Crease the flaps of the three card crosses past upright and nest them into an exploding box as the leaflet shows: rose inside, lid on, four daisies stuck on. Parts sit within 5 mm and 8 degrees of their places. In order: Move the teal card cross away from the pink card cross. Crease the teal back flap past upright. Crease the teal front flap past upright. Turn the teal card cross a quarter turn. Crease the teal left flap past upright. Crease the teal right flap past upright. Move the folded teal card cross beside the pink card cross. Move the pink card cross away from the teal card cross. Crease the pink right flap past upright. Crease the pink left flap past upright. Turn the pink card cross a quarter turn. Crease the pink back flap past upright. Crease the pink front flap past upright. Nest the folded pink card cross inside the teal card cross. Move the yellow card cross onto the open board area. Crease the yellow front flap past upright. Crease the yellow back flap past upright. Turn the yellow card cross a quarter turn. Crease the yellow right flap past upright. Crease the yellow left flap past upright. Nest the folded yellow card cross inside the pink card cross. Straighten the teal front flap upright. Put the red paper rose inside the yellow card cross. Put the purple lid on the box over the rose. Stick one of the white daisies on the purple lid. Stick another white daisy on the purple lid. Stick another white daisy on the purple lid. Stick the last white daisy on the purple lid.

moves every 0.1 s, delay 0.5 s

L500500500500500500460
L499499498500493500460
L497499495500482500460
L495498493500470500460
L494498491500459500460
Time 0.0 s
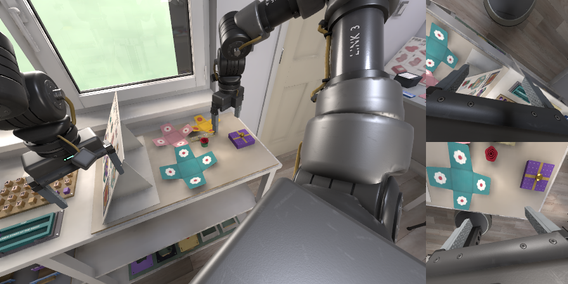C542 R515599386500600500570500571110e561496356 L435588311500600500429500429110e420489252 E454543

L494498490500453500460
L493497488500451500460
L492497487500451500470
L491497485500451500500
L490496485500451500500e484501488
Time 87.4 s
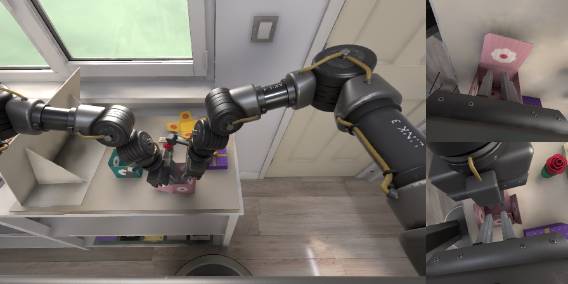C549 R478634329459591500500500600018e564549334 L470645329535594500500500600018e388558323 E500550

R503513500 L482519500500500501500
R502507500 L494518500
L501510500
L505504500
L508500500
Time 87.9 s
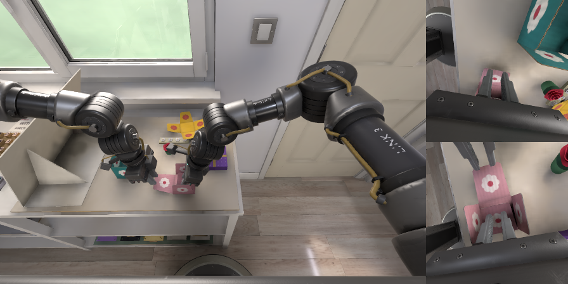C549 R477646329459591500500500600018e561557334 L449641329514599500500500600018e386547321 E500550

L509493500
L510486500500500499500
L514480500500500494500
L519479500500500490500
L522482501500500488500
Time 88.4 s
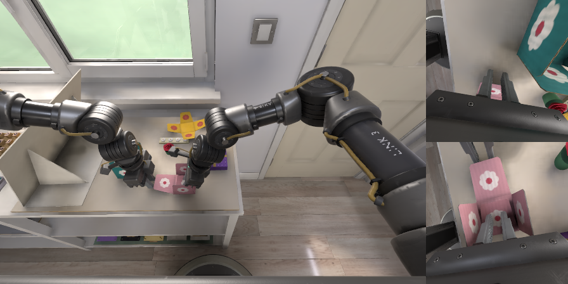C549 R477648329459591500500500600018e562559334 L448648329514599500500500600018e385551321 E500550

L524486501500500487500
L524491500500500487500
L523494500500500488500
L520495500500500493500e503502502
L519494501500500497500
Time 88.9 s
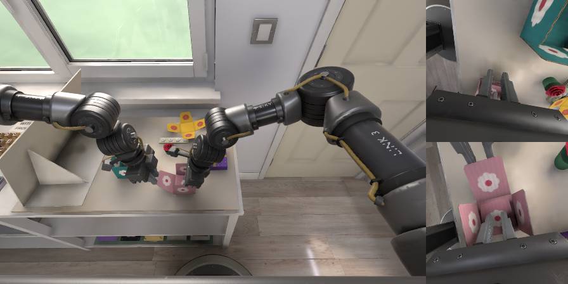C549 R477648329459591500500500600018e562559335 L456639329525597500500500600018e382548319 E500550

L517494501
L514495500
L507496500
R502501500 L502498500
R507497500
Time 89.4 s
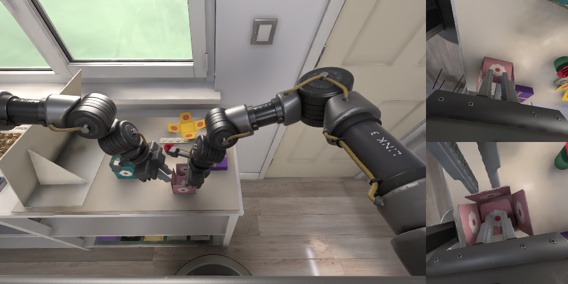C549 R477649329459591500500500600018e562560334 L467636329540592500500500600018e381552318 E500550

R513492500
R517486500 L501500500
R521484500 L503501500
R524486500500500499500 L508503500
R524487500500500497500 L513505500
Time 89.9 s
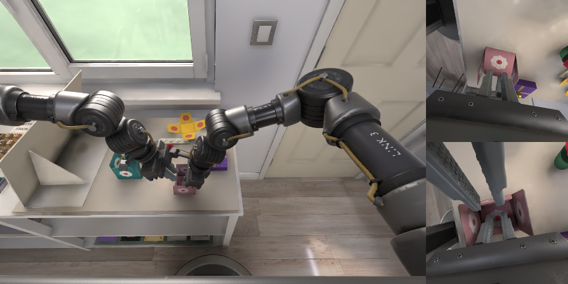C549 R478649329459591500500500600017e562560334 L471634329541591500500500600018e385551321 E500550

R516481500499500493500 L514508500
R506474500499500490500 L512510500
R492476500500500488500 L509513500
R482485500500500489500e458474496 L506516500
R485496500 L500521500e502514501
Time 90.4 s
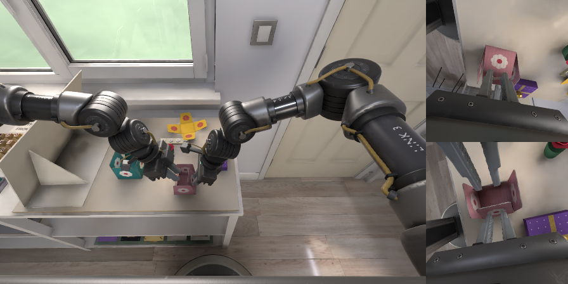C549 R488642329460592501500500600018e572555335 L473635329541591500500500600018e386551322 E500550

R495504500500500498500 L495523500e497514498
R503505500 L495519500
R506503500 L498513499
L499507500
R501499500
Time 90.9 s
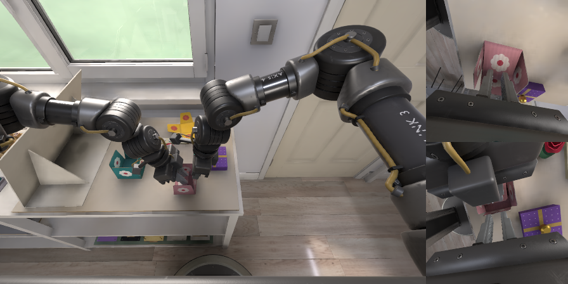C549 R487631329476597500500500600018e560539334 L478642329541591500500500600018e393556325 E500550

R500495500
R500491500
R500488500
R500488500
R500492500
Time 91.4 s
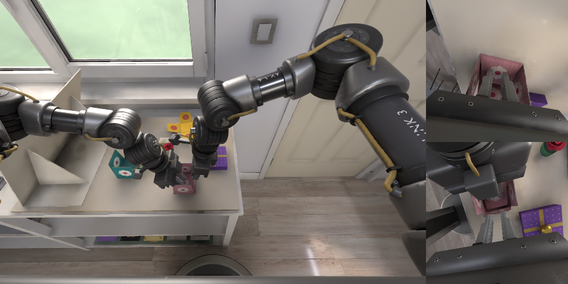C549 R487632329476597500500500600018e560540334 L477647329541591500500500600018e391561324 E500550

hold
hold
L499501500
L494497500
L487492500
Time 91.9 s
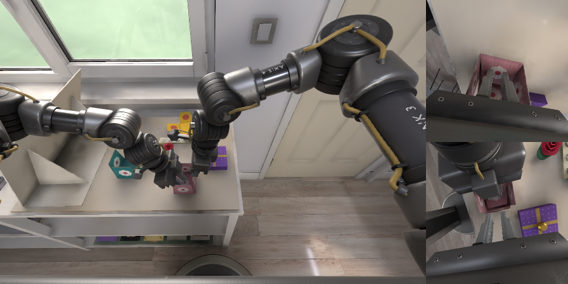C549 R488627329476597500501500600018e560537333 L477647329541591500500500600018e391561324 E500550

L482487500
L479484499
L477485499500500502500
L477487500500500504500
L484481500500500507500
L492473500500500509500e512468507
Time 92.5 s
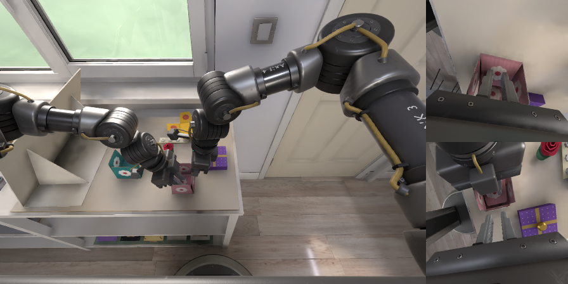C549 R487627329476597500501500600018e560537333 L474646329541591500500500600018e389559323 E500550

L498472500e511470505
L501477500
L500488499
hold
hold
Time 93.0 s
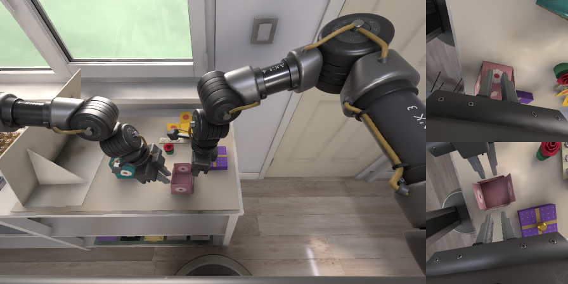C549 R488627329477597500500500600018e561537333 L463638329536593500500500600018e382551319 E500550

L501500500
L501500500500500501500
hold
R505498504 L504499503500500503500
R515495511500500501500 L510498508500500507500
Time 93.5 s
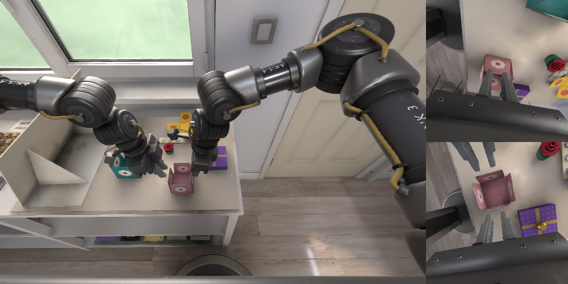C549 R488627329477597500500500600018e561537333 L463628329531595500500500600018e384542319 E500550

R528492519500500502500 L518498515500499512500
R537491525500500502500 L525497519500499517500
R538491525500500502500e540492496 L525497519499499517500
R531492521500501502500 L520497516500499514500
R518494513 L511498509500499510500
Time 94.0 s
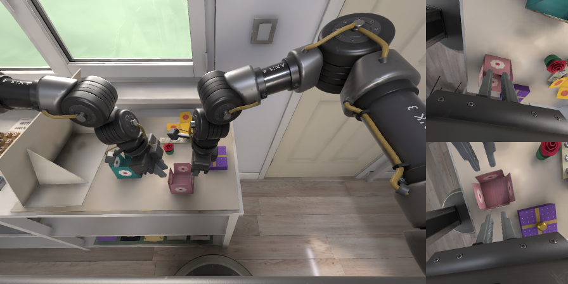C549 R488627329477597500500500600018e562537333 L463628329529596500500500600018e386541321 E500550

R506497505 L503498504
L500499501
hold
R500500500
hold
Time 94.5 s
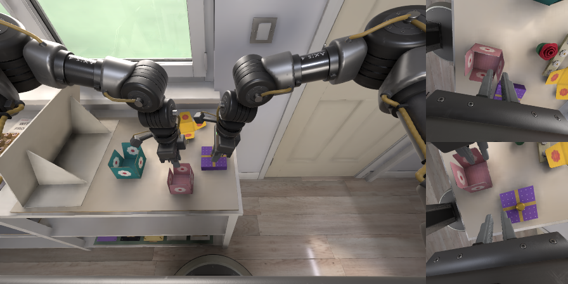C549 R505622341473596500501500600018e581534331 L474627338502600500498500600018e418533332 E500550

hold
R500500500 L500500500
hold
hold
L501509500500501500512
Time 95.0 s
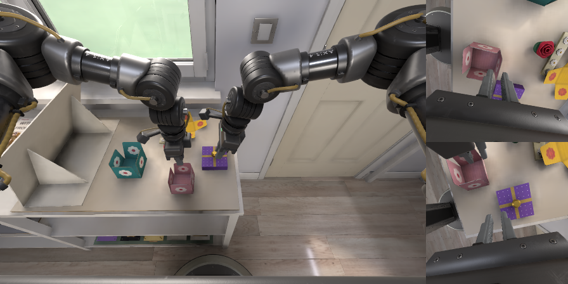C549 R507622342473596500501500600018e582533331 L475627339500600500498500600018e420533332 E500550

L501517500
L501520500500501500500
L500517500e503509502
L500510500
hold
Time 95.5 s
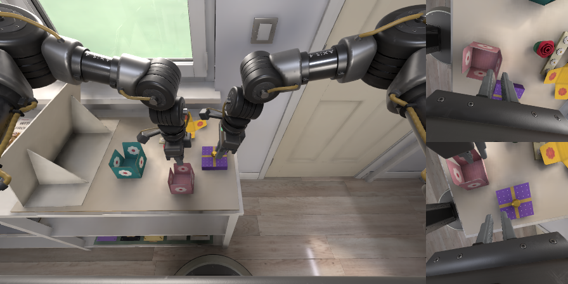C549 R507622342473596500501500600018e582533331 L475627339500600500498500600018e420534333 E500550

hold
hold
hold
hold
L500500500500500500470
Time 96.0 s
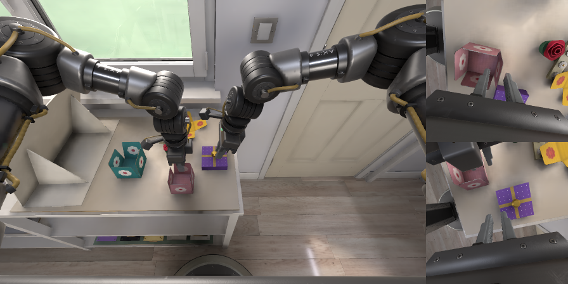C549 R507622342473596500501500600018e582533331 L475634339500600500499500600030e422538333 E500550

hold
hold
hold
hold
hold
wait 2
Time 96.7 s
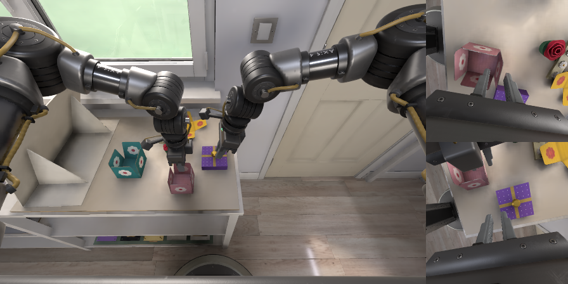C549 R507622342473596500501500600018e582533331 L475634339500600500499500600020e421538334 E500550

R496500499 L500494500
R488500496 L499483500
R480500492 L496471501
R473499489 L492462503499500500500
R472499490501500501500 L486458505498500500500
R477500492 L480458507498500500500e482464485
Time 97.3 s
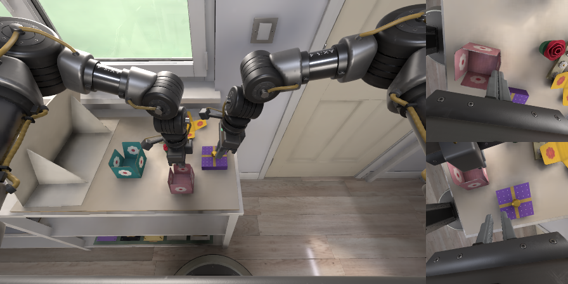C549 R507622342473596500501500600018e582533331 L475634339500600500499500600000e421538334 E500550

R486500495 L473465510497500500500e480464483
R494500497 L465475514496500500500e476476484
L459487516495500500500e473491487
L455495517494500500500e474499490
L453499518494500500500e478502492
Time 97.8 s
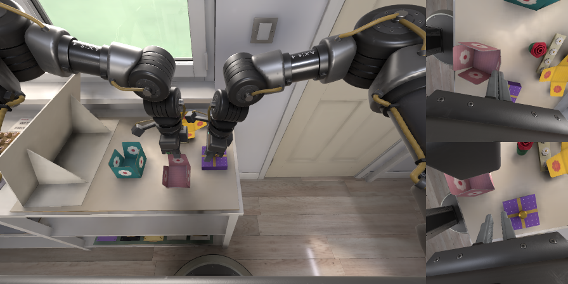C549 R496621338473596501501500600018e573534333 L472619340500600499499501600000e417527330 E500550

L455500517495500500500e483501493
L455500517495500500500
L456499517495500501500
L460500515495499501500
L469500512496500501500
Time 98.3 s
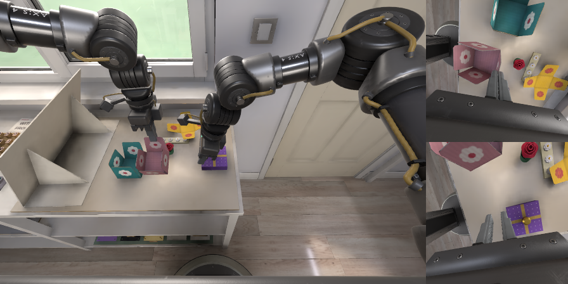C549 R492622337472596501501499600018e569535333 L451608348500599490499510599000e401518322 E500550

L480500508498500500500
hold
L498500500
hold
hold
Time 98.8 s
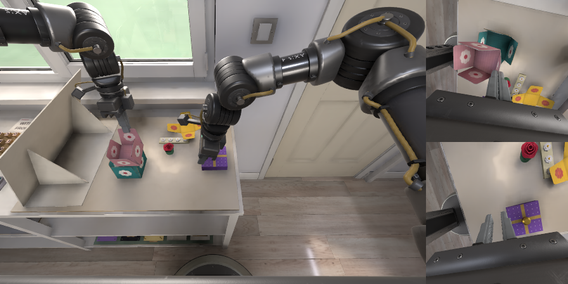C549 R492622337472596501501499600018e569535333 L430608357500598481499519598000e397519321 E500550

hold
hold
R499500500
hold
hold
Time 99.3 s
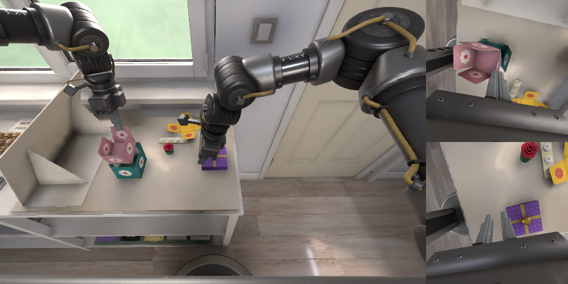C549 R492622337472596501501499600018e569535333 L424608359500598479499521598000e397519321 E500550

hold
L500511500
L500524501
L499533501
L499535502
L500535501
L501532500e503519507
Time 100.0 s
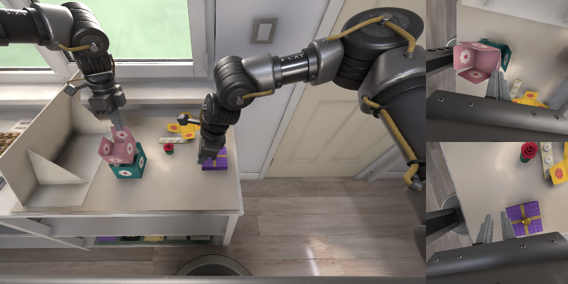C549 R492622337472596501501499600018e569535333 L425608359500598480499520598000e397520321 E500550

L500526499e503514505
L500520499
L500515499
L500512498
L500507498
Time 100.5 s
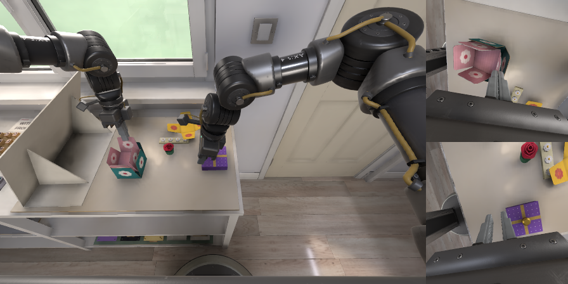C549 R492622337472596501501499600018e569535333 L424624359500598479499521598000e397530324 E500550

hold
hold
L500501500500500500512
hold
hold
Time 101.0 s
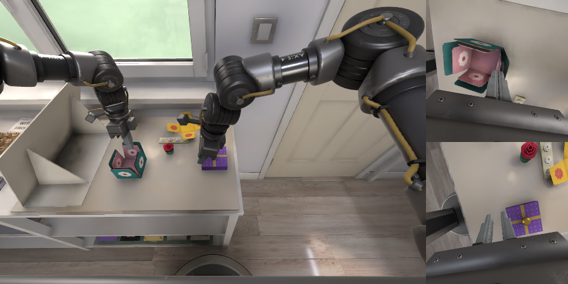C549 R492622337472596501501499600018e569535333 L425634359500598479499521598000e397536326 E500550

hold
hold
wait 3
L500494501
L500484503
L500477504503500500500
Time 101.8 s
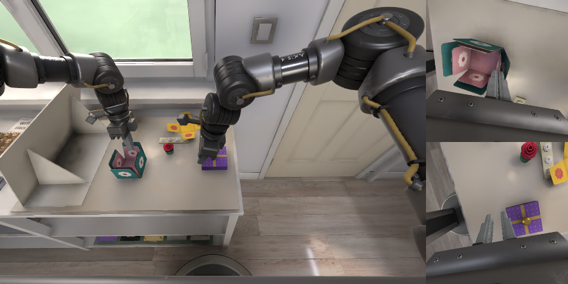C549 R492622337472596501501499600018e569535333 L424635359500598479499521598011e397536326 E500550

L500476504508500500500
L500477503513500500500
L500477503514500501500
L500482503511499500500
L500491502
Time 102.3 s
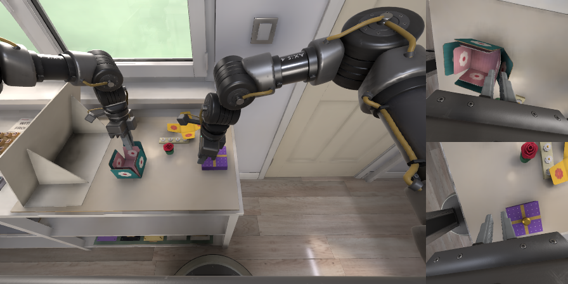C549 R492622337472596501501499600018e569535333 L424632359500598480499520598012e397534325 E500550

L501498501501500500500
hold
hold
L505504489500500500488
L512509478
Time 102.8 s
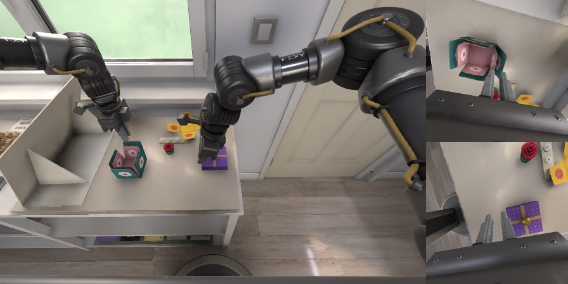C549 R492622337472596501501499600018e569535333 L424621361500600499498501600012e389526319 E500550

L517513469500501500500e496503499
L518515467e498503500
L514515475
L509515485
L504514494
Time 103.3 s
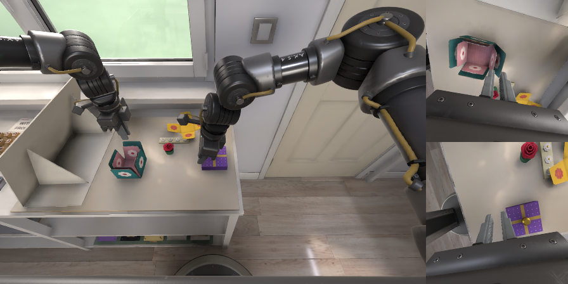C549 R492622337472596501501499600018e569535333 L426621359500600500498500600000e387527318 E500550

L502514497
L503509499
L505503500
L504499500
L502495500
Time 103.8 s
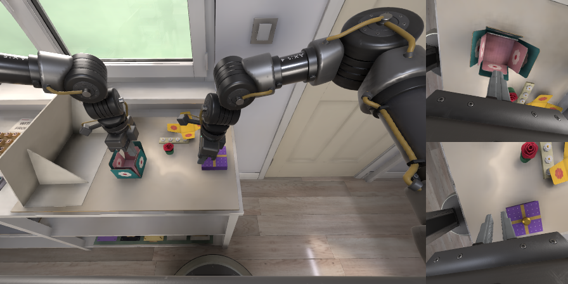C549 R492622337472596501501499600018e569535333 L433629346500600500499500600000e387531319 E500550

L500486500
L500477500
L500475500
L501477500
L500486500
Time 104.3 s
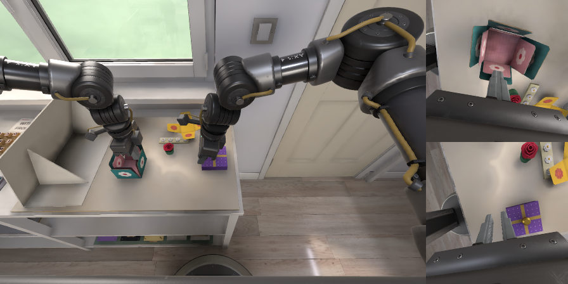C549 R492622337472596501501499600018e569535333 L434632346500600500499500600000e388532320 E500550

hold
hold
hold
R507499506 L505504512500499500540
R514499513 L510508525500498500540e519504513
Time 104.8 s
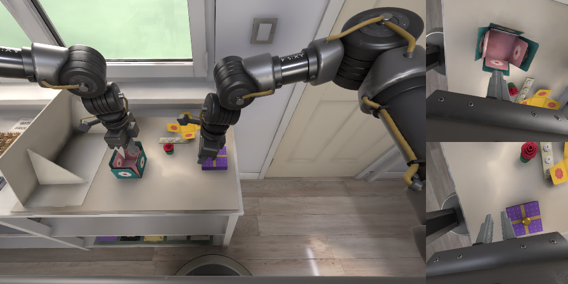C549 R492622337472596501501499600018e569535333 L434621346500600500499500600000e387525317 E500550

R521500520499500500500 L516512537500496500540e529507519
R524501522 L518514544500495500540
R521500520 L519515548501495500540
R515500515 L519516548501496500540
R507500508 L519516547501496500540
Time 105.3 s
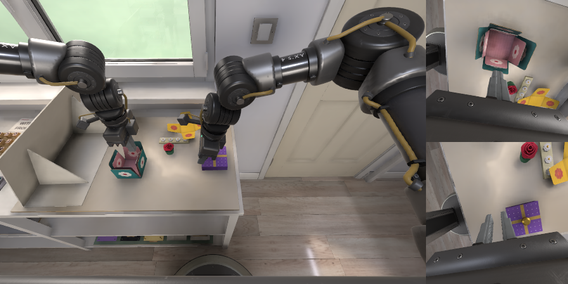C549 R494622339472596501501499600018e572535333 L436622350500600500498500600000e391526320 E500550

L519516547501495500526
L519515548501495501500
R501499500 L517515546500495501500
L515513539500496500500
L512509529501497500500
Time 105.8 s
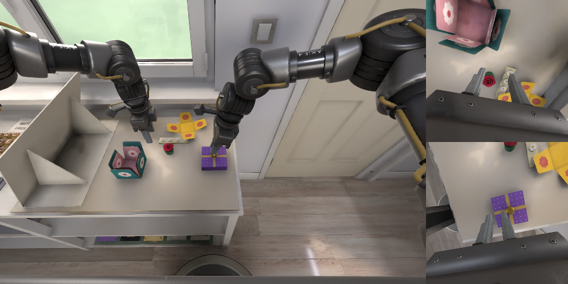C549 R503622347472596500501500600018e579535332 L444629370500600500491500600055e406533329 E500550

L507504517
R499500499
hold
L499500500501500500500
hold
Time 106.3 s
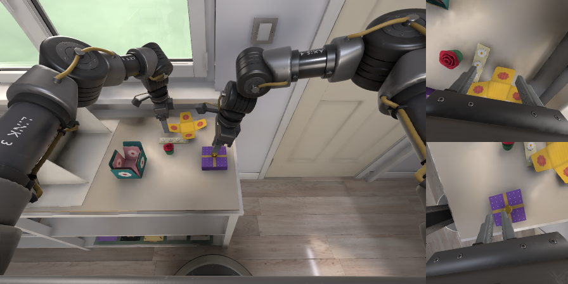C549 R504622348472596500501500600018e579535332 L454637393500600499482501598081e438548336 E500550

hold
L501508500
L501516500
L501519500
L500518500
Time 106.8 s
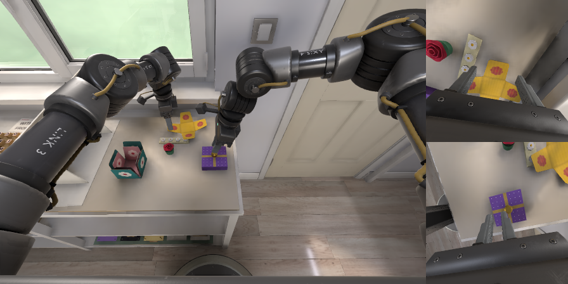C549 R504622348472596500501500600018e579535332 L455638398500600500481500598081e446553336 E500550

L500516500
L500515500
L500508501
L500503500
hold
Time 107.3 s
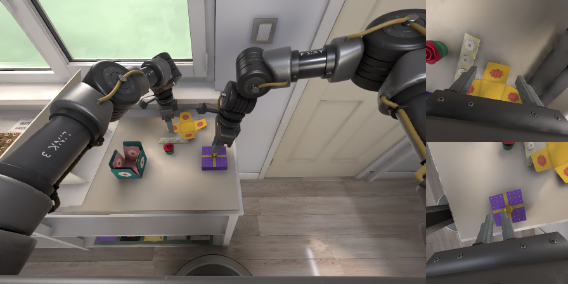C549 R504622348472596500501500600018e579535332 L456643398500600500481500598081e447558335 E500550

hold
hold
hold
hold
hold
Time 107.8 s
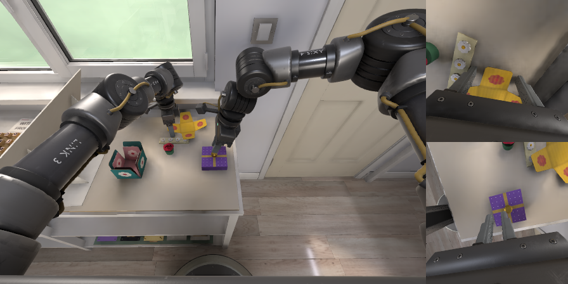C549 R504622348472596500501500600018e579535332 L456649398500600500481500598081e449563335 E500550

hold
L499500500500500500471
hold
L500500499
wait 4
L500500500500500500496
L500492499
L500479497
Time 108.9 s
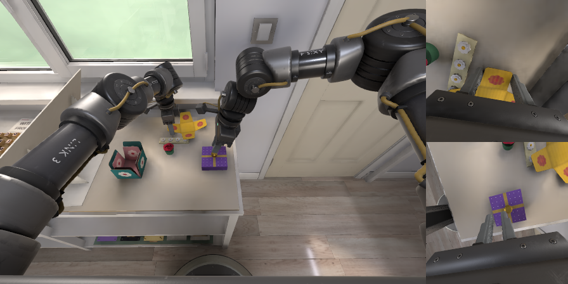C549 R504622348472596500501500600018e579535332 L456649398500600500481500598055e449563335 E500550

L499474489
L499478476499501500500
L499481467499502500500e445474500
Re498495499 L499487458499503500500
L500494449500505499500
L500498444500505499500
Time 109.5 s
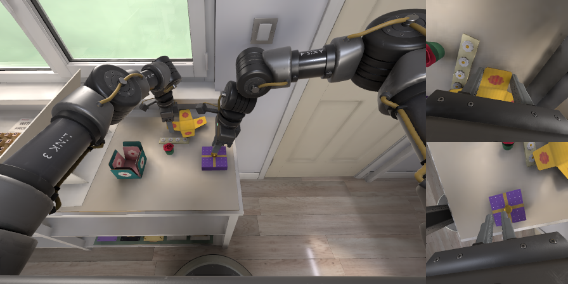C549 R504622348472596500501500600018e579535332 L455642396499600500481499598055e443555336 E500550

L499500444499505500500e462492490
L499501443498505500500e469492490
R500501500 L499502443498504500500e474495491
R495504494500500501500 L499502442499504500500
R489508486500500502500 L499502444499505500500
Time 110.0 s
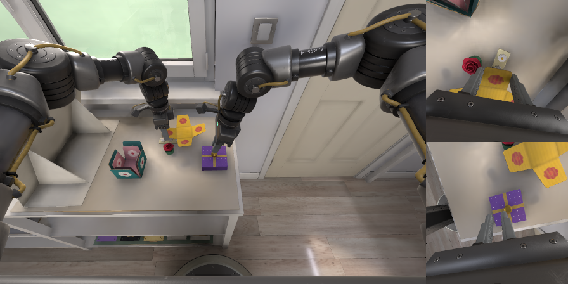C549 R504622348472596500501500600018e579533332 L455636376500600501487499599055e419546334 E500550

R483514477500499503500 L499507444498505500500
R479516473500500504500 L499513449498503500500
R478518471500500505500 L500520464499502500500
R478518471500500505500 L500524482
R481516475500500504500 L500523493
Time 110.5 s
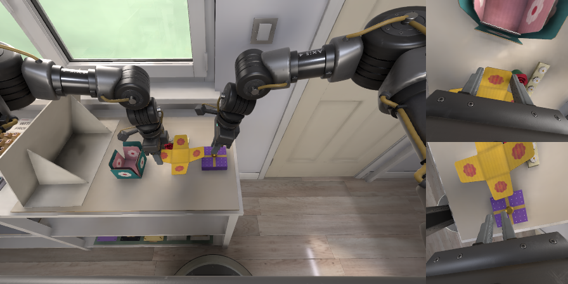C549 R502623346471596500501500600018e579534332 L454636347500600502495498600055e403543329 E500550

R486511482 L500518498
R493506490500500501500 L500510499e502505501
L500504499
hold
hold
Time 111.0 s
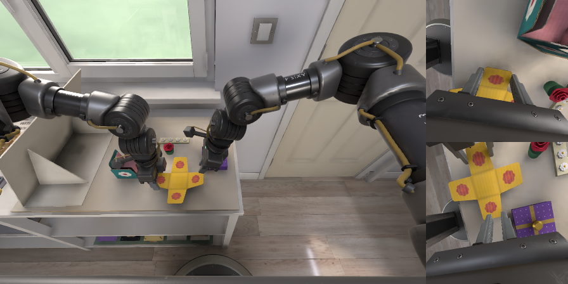C549 R491632332464593500501500600018e574544334 L454645329500600501500499600055e399550328 E500550

L500500500499500500512
hold
hold
hold
R499500500 L499499500
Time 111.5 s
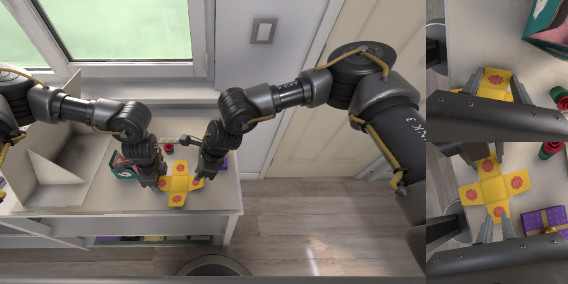C549 R489634329463593500501500600018e571547334 L454649329500600501500499600055e399553329 E500550

R491506500500499501500 L493493499
R482513500500499502500 L485486499
R474519500500499502500e479516501 L479489499500499500500
R470522500500498502500 L477495498500498500500
R476521500 L484500498
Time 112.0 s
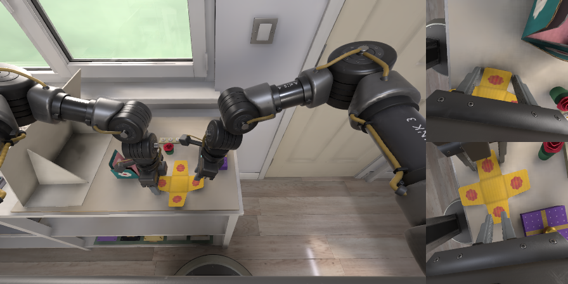C549 R489634329463593500501500600018e571547334 L454649329500600500500500600067e399553328 E500550

R485518500501499501500
R494515500 L500500500
R499513500
R500509500
hold
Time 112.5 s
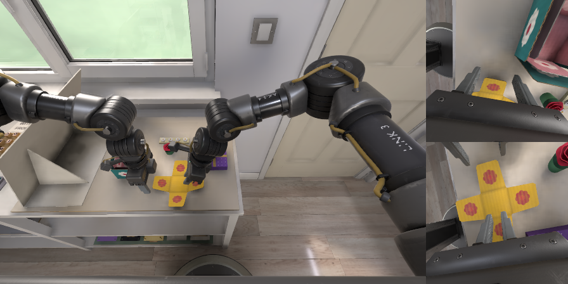C549 R477643329460592499498501600018e563554335 L445645328500600500498500600067e392550325 E500550

hold
R500503500
hold
hold
Le503495501
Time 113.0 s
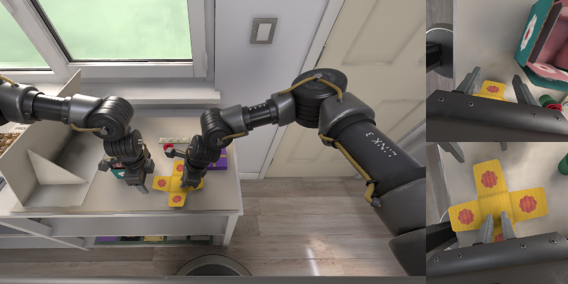C549 R474649329460591499498500600018e559560334 L444645328500600500498500600067e390550324 E500550

Le505487502
Le508480503
Le509478503
hold
hold
hold
